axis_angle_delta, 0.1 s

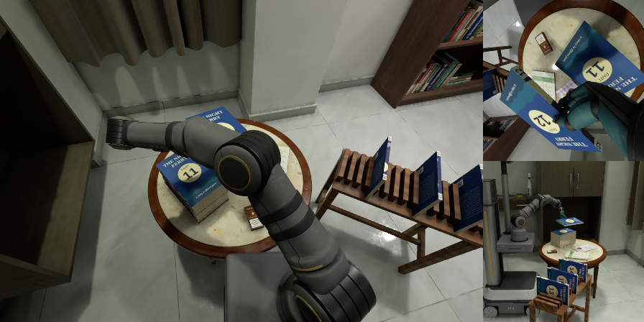R 461 240 741, 51 -86 -7, -3 6 -100, 6, tips 12 29 104, 19 47 105, 5 48 105. Base. Camera 14 157 1231, 60 -3 -80, -5 -100 0

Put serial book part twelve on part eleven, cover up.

position: 0.0 -0.1 0.0; rotation: -0.69 -0.73 0.00 0.1; gripper: 0.0; thumb: 0.1 1.9 -0.8; index: -0.2 -1.0 -0.4; middle: 0.0 -0.9 -0.4
base: -1.3 3.4 5.1
